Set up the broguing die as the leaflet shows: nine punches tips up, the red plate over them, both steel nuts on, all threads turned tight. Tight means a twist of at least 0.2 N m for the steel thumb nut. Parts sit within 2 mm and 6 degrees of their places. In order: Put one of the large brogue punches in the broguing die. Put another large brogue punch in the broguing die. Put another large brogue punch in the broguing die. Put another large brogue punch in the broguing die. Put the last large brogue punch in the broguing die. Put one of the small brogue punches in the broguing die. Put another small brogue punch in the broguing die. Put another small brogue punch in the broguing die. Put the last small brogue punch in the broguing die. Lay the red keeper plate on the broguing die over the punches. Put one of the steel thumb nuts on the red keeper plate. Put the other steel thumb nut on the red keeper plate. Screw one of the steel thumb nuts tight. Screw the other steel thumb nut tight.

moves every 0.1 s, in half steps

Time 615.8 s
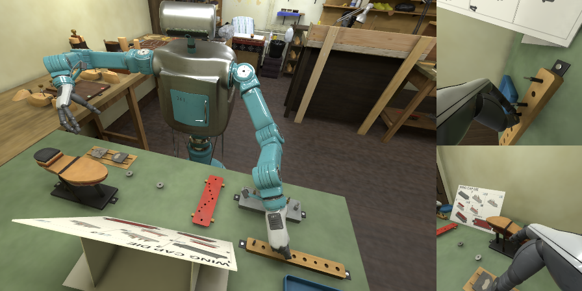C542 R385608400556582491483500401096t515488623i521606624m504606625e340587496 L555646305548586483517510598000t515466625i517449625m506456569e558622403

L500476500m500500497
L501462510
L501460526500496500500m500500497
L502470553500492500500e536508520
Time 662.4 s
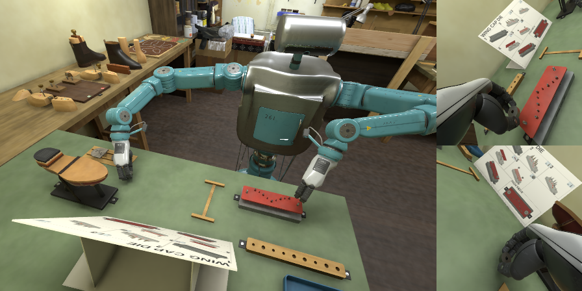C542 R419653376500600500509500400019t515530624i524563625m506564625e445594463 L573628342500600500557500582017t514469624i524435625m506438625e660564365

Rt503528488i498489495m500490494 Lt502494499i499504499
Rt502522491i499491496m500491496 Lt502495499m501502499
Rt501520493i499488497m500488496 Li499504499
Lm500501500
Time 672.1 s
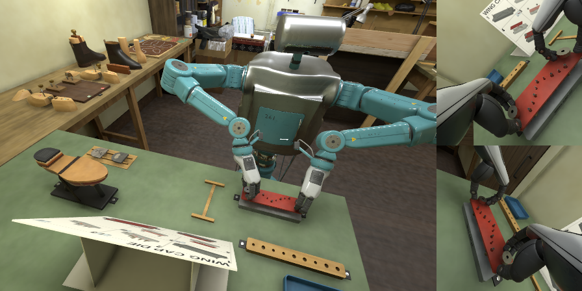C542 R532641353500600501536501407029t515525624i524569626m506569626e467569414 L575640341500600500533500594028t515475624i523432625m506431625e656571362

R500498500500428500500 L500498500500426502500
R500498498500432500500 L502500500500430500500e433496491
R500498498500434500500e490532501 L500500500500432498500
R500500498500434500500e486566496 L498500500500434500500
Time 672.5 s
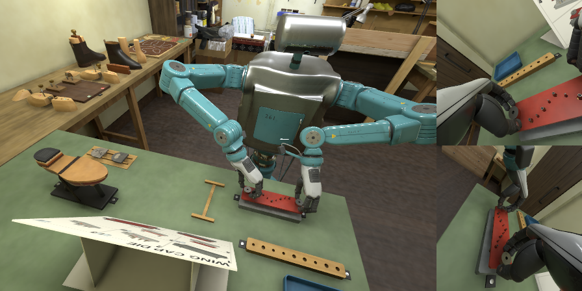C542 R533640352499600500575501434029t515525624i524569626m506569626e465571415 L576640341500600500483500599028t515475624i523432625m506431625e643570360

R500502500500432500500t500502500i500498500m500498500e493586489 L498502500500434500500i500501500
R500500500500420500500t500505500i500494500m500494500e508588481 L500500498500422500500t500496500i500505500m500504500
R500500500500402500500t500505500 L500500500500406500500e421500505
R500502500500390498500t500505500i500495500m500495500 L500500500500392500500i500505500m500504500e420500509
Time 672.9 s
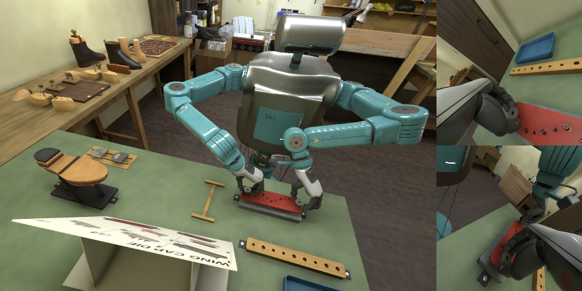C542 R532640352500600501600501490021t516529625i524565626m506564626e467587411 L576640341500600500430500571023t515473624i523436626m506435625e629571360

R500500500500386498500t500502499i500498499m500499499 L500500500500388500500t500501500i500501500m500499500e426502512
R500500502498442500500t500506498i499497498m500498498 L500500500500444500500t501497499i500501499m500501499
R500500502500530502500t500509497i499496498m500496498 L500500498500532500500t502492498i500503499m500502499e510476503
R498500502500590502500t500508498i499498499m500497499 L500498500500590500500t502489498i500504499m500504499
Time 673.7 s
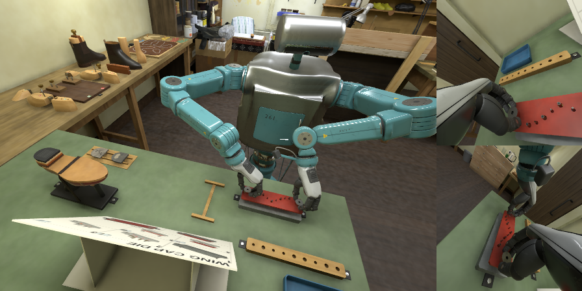C542 R532641352499600500581500442018t515530624i524564625m506564625e463584415 L575640341500600500475500597019t516471624i524438625m506438624e635566361

R500500502500580500500 L502500500500584500500m500502500
R500500500502582500500t501508498i499495499m500495499e502482500 L502500500500584500500
R500500500500584498500 L502500500500584500500i499506499
R500500500500590500500 L502500500500590500500
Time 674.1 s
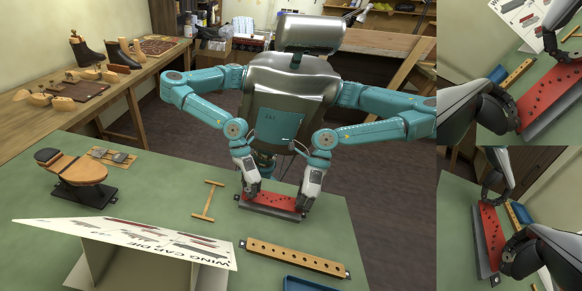C542 R533641353500600501535500406018t515531624i524564625m506564625e463579416 L575640341500600500533500594018t516471624i524437625m506438624e651566362

R500500500500598500500 L502502500500598500500
R500500498500598500500e548500451 L502502500500598500500e558498519
R500500500498584500500 L502502502500586502500
R498498500500570502500 L504502500500572502500
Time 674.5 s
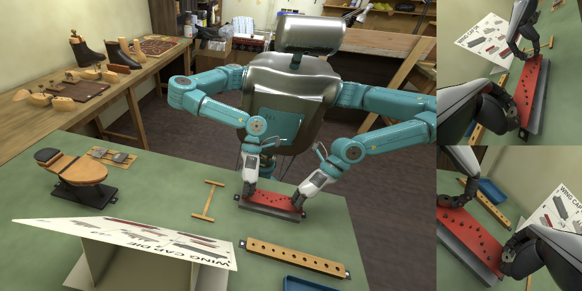C542 R533640352500600500472500404018t515531624i524563625m506563625e472580407 L575640341500600500583500556018t516470624i524437626m506437625e662566365

R498498500500566500500t501505499i499497500m500497499 L504502500500566500500
R500500500500566500500e550500465 L502500500500566500500e513534495
R500500500500566500500i499497499 L502502500500566500500t499492498i499508497m500504498e513568489
R500500500502566502500e554494470 L502502500500568502500e508584487
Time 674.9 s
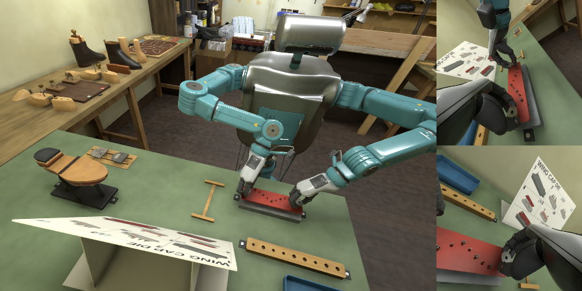C542 R533640352501600500431500427018t516530624i524563625m506563625e482580399 L575640341500600500599500512018t515470624i524437625m507437625e665572365

R500500500502572500500e564474471 L502502500500576500500e490590485
R500500500500592500500e576464470 L502500500500594500500e462588482
R498500502500608502500t500504499i499498499m500499499e586466471 L502502500500608500500t500495499i499505499m500502499
R498500502500614502500t500501500i500499500m500499500e589468476 L502502500500616500500t500499500i500501500m500501500
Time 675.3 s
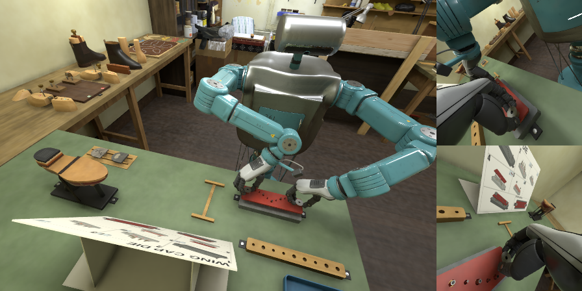C542 R533641352500600500401500487019t516529624i524563625m506563625e497575393 L575640341500600500584500447019t514470624i524437625m507436624e658589361

R500498500500580500500t500499500i500501500m500501500 L502500500500582500500t501501500i500499500m500499500
R500498500500496500500t500499500i500502500m500502500 L502500500500496500500t501502500i500499500m500499500
R500500500500422500500t501499500i500503500m500503500 L502502500498422498500t501502500i500498500m500498500
R500500502500392500500t501498499i500504500m500504500 L504500500498392498500t500503500i500497500m500497500e590478524
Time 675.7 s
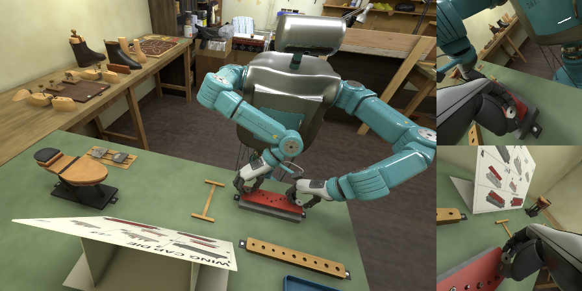C542 R533640352500600500403500475023t516527624i524566625m506565625e500571393 L576641341501600500590499457023t515472624i524435625m507433625e655590361

R500500502500392500500 L500500500500392500500t500502500e576456524
R500500500500404498500t500498500 L500498498500404502500
R502500500500416498500m500502500e438486533 L500498500500416502500
R500500500500422500500 L500498502500422502500e513456509
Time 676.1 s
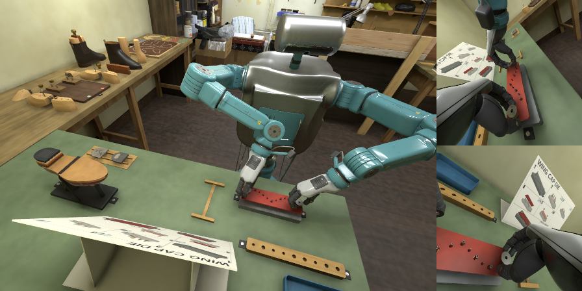C542 R533640352500600500440500420028t516525624i524568625m506568625e487566400 L576641341501600500598499522026t515474624i524432625m507432625e667581364

R500500500500426500500t499500500 L498500502500424502500
R500500500500426498500 L498500502500424502500e488476499
R500500500500422498500 L498500500500422502500
R498500500500410500500e442498548 L500498500500408502500
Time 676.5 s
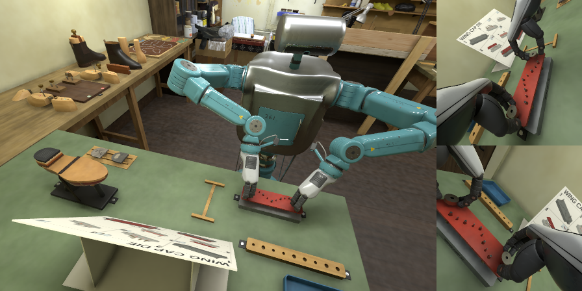C542 R533641353500600500493500400028t515525624i524568625m506569625e475566408 L576641341500600501571499570026t515474624i524432625m507432625e665576364

R498500500500402500500 L498498498500398500500i500499500
R500500500500410498500 L498496498498408500500t500501500m500499500e430492480
R500500500500426498500 L498500500498424500500
R500500498500434500500 L500500500500432500500m500499501
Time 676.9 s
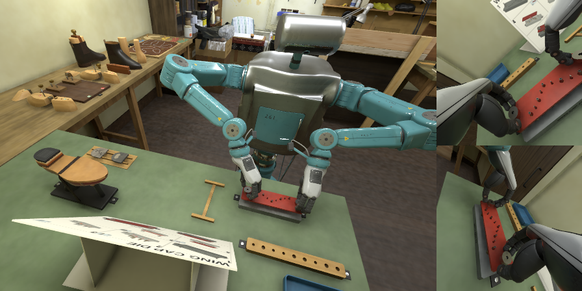C542 R533640353500600501551501414028t515525624i524568625m506569625e467566415 L576640341500600500516500599028t515474624i524432625m507432625e653575361

R500500498500436500500e489516505 L500502500500434500500i499500500
R498500496500434500500e482556500 L500500500500436500500
R500500500500434500500e482580496 L498500500500436500500e442504494
R500500502500430500500t500502500i500499500m500498500e493588489 L500500500500432500500t500499501i500503500m500503500e438500497
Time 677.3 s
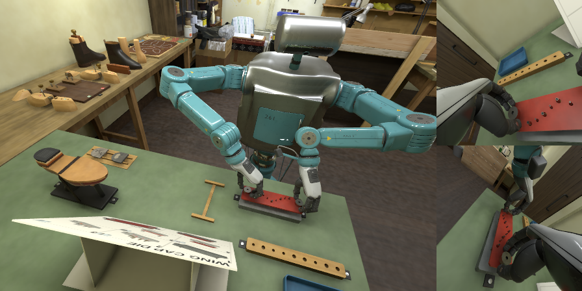C542 R533640352499600501584501446028t515525624i524568625m506569625e464575415 L575640341500600500470500595028t515475624i524432625m507431626e641577359

R500498500500416500500t500504500i500496500m500496500e513586477 L500500500500418500500t500496501i500505500m500506500e425478504
R500502500500400500500t500504500m500496500 L500502500500402500500t500496500i500505500e417476509
R500502500500390498500t500504500i500496500m500496500 L500500498500390498500i500502500m500502500e416482513
R502500500498388498500t500504500i500496500m500496500 L500500500500390498500t501495498i500501499m500501499e422484517
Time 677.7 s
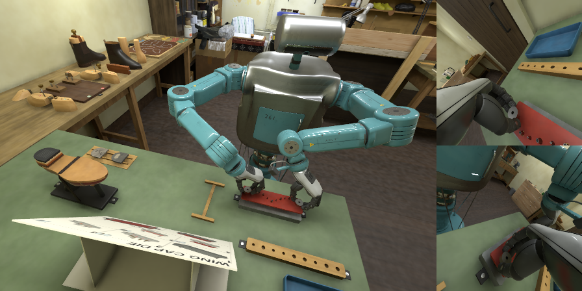C542 R532640352500600501599500515021t515529624i524564625m506565625e471589407 L576641341500600501414500552022t513473625i524436625m507436626e625573360

R502500500498420500500t500502500i499499500m500499500 L500498498498422500500t502491498i500502499m499502498e448484514
R500500500500464500500t500506498i499499499m500498499 L500498498498466500500t503488497i499504499m499504498
R500500500500492502500t499510497i499498499m500498498
hold
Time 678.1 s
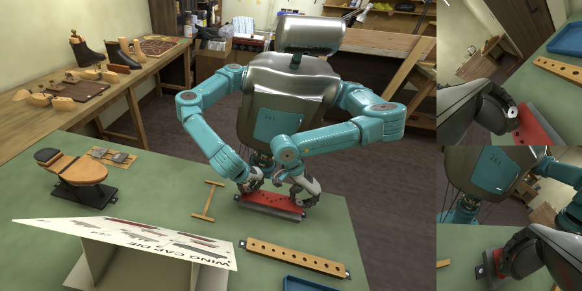C542 R532640353501600501592499540018t516530624i523563625m506564625e479590401 L575640341501600500404501529018t513471624i523437625m506438624e617571362

Rt499510498i500497500m500496499 Li500504499
R500500498500518502500 L502500496500518502500
R500500498500560502500 L502500496500562502500
R500500500498598502500t499510497 L502498496500598502500e555468496
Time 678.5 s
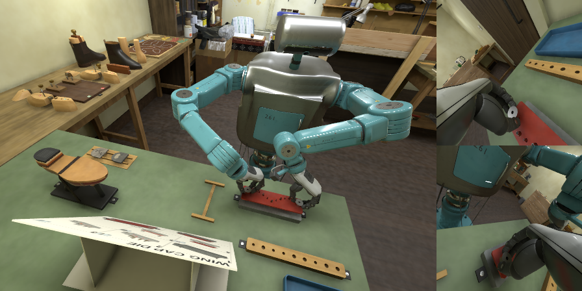C542 R532640353500600501599500513018t516530624i524562625m506564625e475590404 L575641341500600500416500553018t514471624i524437625m506439624e620570362

R500500500498612502500i499497499 L502500496500612500500t501490498
R500500498500608500500m500495498e448450555 L502500496500610500500e577470496
R500500498500594498500t500508498 L500498498500598500500
R498500498500582498500 L500500498500584500500t500490497
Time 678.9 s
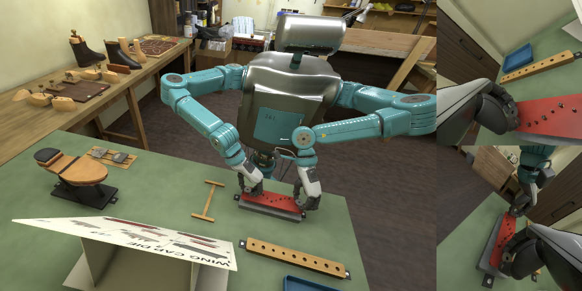C542 R533640353500600500583500444018t515531624i523562625m506564625e463581415 L576640341500600500472500596018t515471624i524437625m506439624e634564362

R498502498500576500500 L500500498500578500500e572492502
R498502500500576500500e500482504 L500500498500580502500
R498500500500580500500 L500500498500582500500
R498500498500586500500 L500498500500586500500
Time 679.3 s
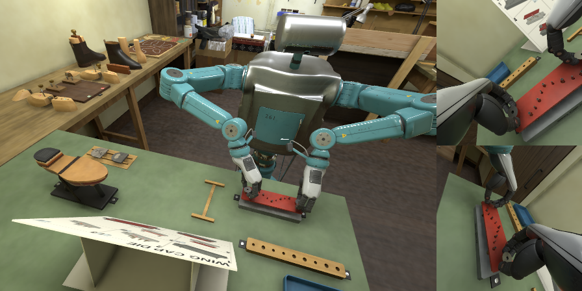C542 R533640353500600500541500409018t515531624i524563625m507565625e463577416 L576641341501600500527500596017t515470624i524437625m506439624e648563363

R498502498500594500500 L500500500500596500500e577504517
R498500498500600500500 L502500502502602500500t498491498m501501500
R496500498500588500500 L502500502500590502500e540484519
R496500500500572502500 L500500502500574502500
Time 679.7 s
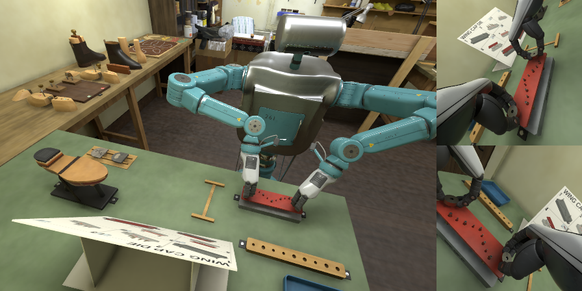C542 R533640352501600500478500402018t516531624i523562625m507564625e471578408 L576641341500600500579499561017t514469624i524436625m507437625e660562366

R496500500500562502500 L500500502500566500500i499506498m500503499
R498500500500560500500e546498467 L500500502500562502500e519526496
R496500502502562500500 L500500502500562502500t500494498e527568489
R496500502502564500500 L500500502500564502500t501493498e528588487
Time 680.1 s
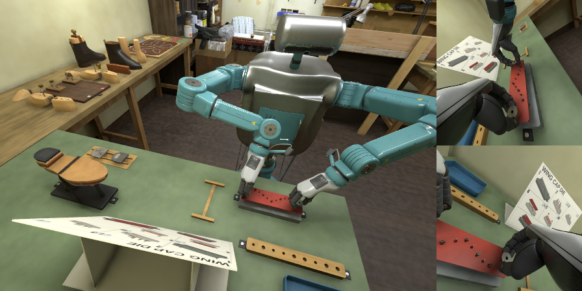C542 R533640352500600500438500421018t516530624i523562625m507564625e480578401 L575640341500600500598500521017t513469624i524436625m507437625e663567366

R498500502502566500500 L500500502500566500500t501496499i499504499m500502499e513588487
R498502502502576500500e562488471 L500500502500578500500t501495499i499505499m500503499e490592483
R498502502502596500500e576474470 L502500502500598500500t501493498
R498500504502610502500t499505499i500498500m500498500e585468473 L504500502500612500500t500496499i500503499m500502499
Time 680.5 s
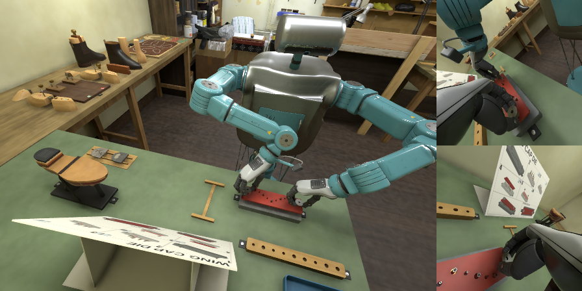C542 R533641352501600500404500471018t516530624i523562625m507564625e493576394 L575640341500600500592500461018t513469624i524436625m507437625e661584362

R498500504502616500500t500501500i500501500m500501500 L502500502500616500500t499500500i500501500m500501500
R498500504502568500500t500499500 Lt500501500i500499500m500499500
R500502502502478500500t501499500i500502500m500502500 L502500502498478498500t501502500i500498500m500499500
R500500502500412500500t501499499i500503500m500503500e454470519 L502500500498412498500t501502500i500497500m500498500
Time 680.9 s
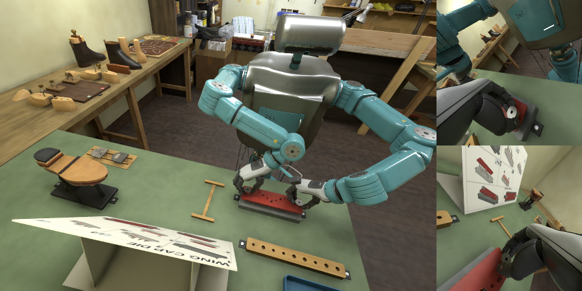C542 R532641352500600500400500490022t517527625i524563625m507565625e501575392 L575641341500600500582500443022t512471624i524434625m507435625e651588360

R502500502500390500500t500499499i500504500m500504500 L502500500498390500500t501503500i500497500m500497500
R500500500500396500500t499498499 L500500498498394500500i500498500e568450524
R500500500500410498500 L500500500500408502500
R500498500500422498500i500502500e444486532 L500498502500422502500
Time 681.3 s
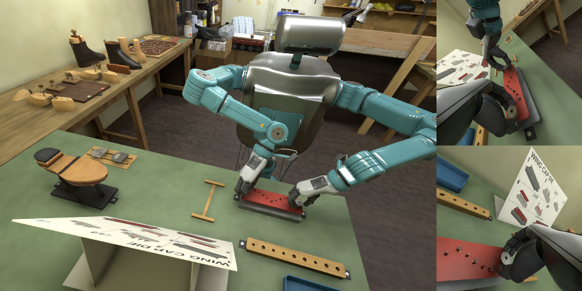C542 R533641352500600500431500428027t516525624i524567625m507569625e488570398 L576641341501600500599499510026t513474624i524432625m507433625e665580364

R500500500500428500500 L500498502500428502500t501501500m500499500
R500500500500430500500 L500498500500428502500e493448507
R500502502500432500500 L500500502500428500500t502501500
R500500500500430498500 L498500500500428500500
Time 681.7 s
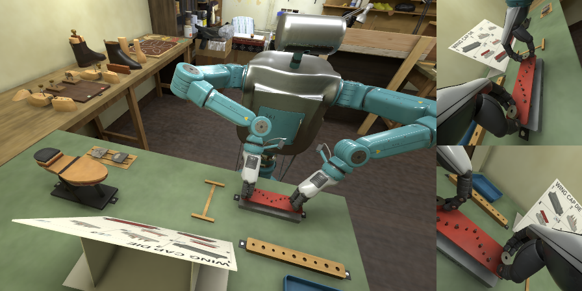C542 R533640353500600500475500403028t516525624i524568625m507569625e477568405 L576641341501600500582499557028t514474624i524432625m507432625e665570365

R500502500502416498500e443502546 L498500498500414502500
R498500500502402500500 L498498498500400502500e444498482
R498498500500406500500 L498498500500404502500
R498498500498420498500 L498496500498418500500
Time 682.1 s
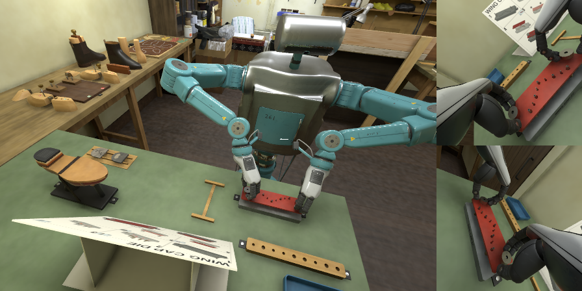C542 R532641353499600501539501408028t516525624i524568625m507569625e467568414 L575640341500600500530500595028t515475624i524432625m507432625e656570362

R500500500500428498500 L500502500500428500500
R500500498500432500500 L500500500500432500500e435498491
R500498496498434500500e492538497 L500500500500434500500
R500500498498434500500e489568495 L500500500500434500500
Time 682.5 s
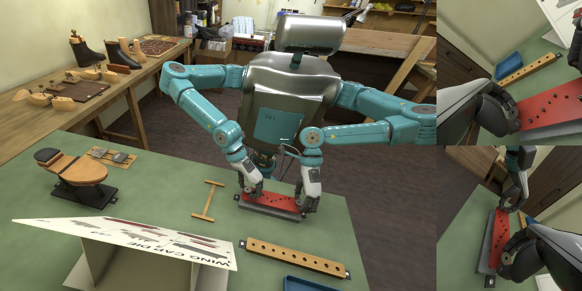C542 R533640352500600500577500436028t516525624i524568625m507569625e465572415 L576640341499600500481500598028t515475624i524432625m507432625e643570360

R500502500500430500500t499501500i500499500m500498500e495582489 L500502500500432500500t500499500i500502500m500502500
R500500500500416500500t499503500i500496500m500495500e515586475 L500500500500418498500t500496500i500505500m500505500
R500500502500400500500 L500500500500402498500e419496507
R500502502500390500500t500503500i500496500m500495500 L498500500500392500500i500505500m500505500
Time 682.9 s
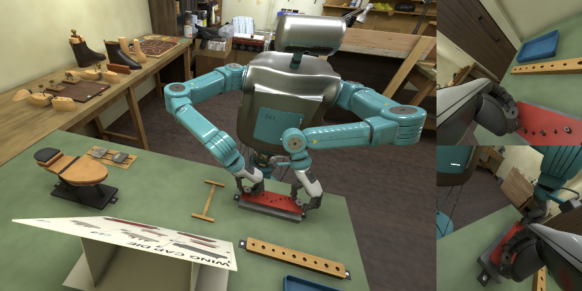C542 R532640352500600500600500494023t515528624i524565625m507565625e467588411 L576641341500600500427500568022t514473624i524436625m507436625e628572360

R502500500500390500500t500503501i500496500m500501500 L498498498498392500500t501499500i499500500m500500499
R502500500500458500500m500501500 L500502498500460500500t502495499i499501499m500501499
R500500500500546502500t500501500i500501500m500499500e465492528 L502502498500548500500t502491498i499503499m500502499
R498500502500596502500t500505498i500499499m500496499 L502498502500598500500t501491498
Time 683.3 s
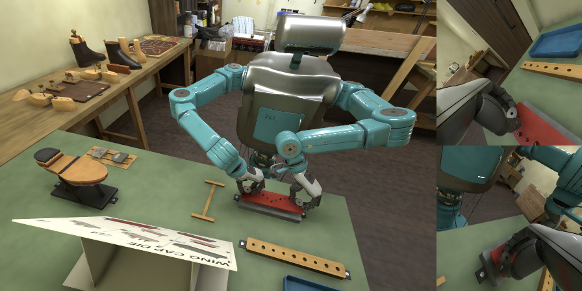C542 R532641352499600500600501503021t515528625i524564625m507565626e472590406 L575641341500600500421500562019t516472624i523438625m507437624e623574361

R500500502500604500500t501508497i499497499m500494498e439468556 L502500502500606500500t500490498i500504499m500503499
R500500498500598500500t501508498 L502500498500598500500m499504499
R498500500498588500500t500508498i499496499m499493498 L504500500500588500500t498491498
R498500500498580500500 L504500500500582500500e574486504
